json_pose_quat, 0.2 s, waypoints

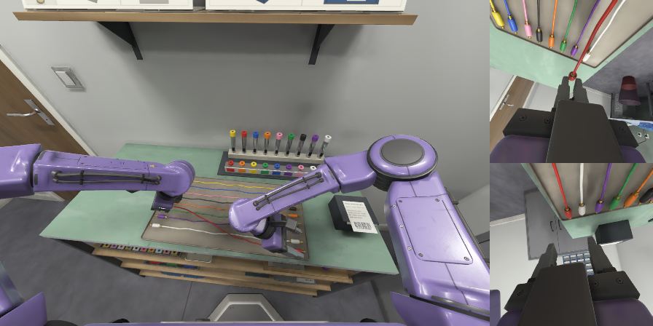R 302 -156 94, -10 -76 -64, 99 -14 0, 60. L 413 293 125, 8 58 -81, -99 -4 -13, 12. Base. Head 0 46. Camera 131 0 618, 70 0 -72, 0 -100 0
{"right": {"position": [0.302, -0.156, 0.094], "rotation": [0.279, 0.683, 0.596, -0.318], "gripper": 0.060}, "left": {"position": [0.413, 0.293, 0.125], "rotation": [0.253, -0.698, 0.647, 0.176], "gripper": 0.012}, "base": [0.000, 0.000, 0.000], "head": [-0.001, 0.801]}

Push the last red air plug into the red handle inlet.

{"right": {"position": [0.300, -0.158, 0.087], "rotation": [0.278, 0.683, 0.596, -0.317]}, "left": {"gripper": 0.000}}
